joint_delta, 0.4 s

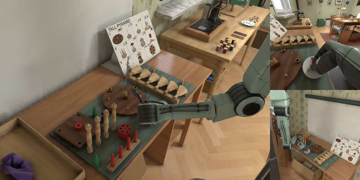R joints -45 2 82 -44 -108 163, 442 104 68, 52 -21 -82, -36 -93 1, 3, tips 19 41 148, 21 72 150, 8 53 77, -14 50 70. Torso joints 789. Base. Camera 30 777 821, 48 -62 -62, -75 -66 8

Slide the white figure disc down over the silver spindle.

R546465670437509302497t503513496i502488496m500501499r500502498 B500500500
